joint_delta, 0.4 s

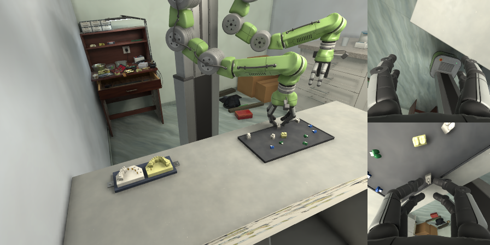R joints -26 -12 57 52 145 123 -56, 435 9 37, -9 10 -99, -77 -63 0, 18, tips 18 -17 147, 18 17 147, -18 17 146, -18 -17 146. L joints 30 -29 76 62 55 -141 128, 400 381 122, 0 0 -100, 23 -97 0, 126, tips 18 74 147, 18 -74 147, -18 -74 147, -18 74 147. Torso joints 815. Base. Camera 843 -742 504, -73 47 -50, 57 81 -7

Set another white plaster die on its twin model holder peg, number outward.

R500506483499511480510499t500500500i500500500m500499500r500500500 B500500500
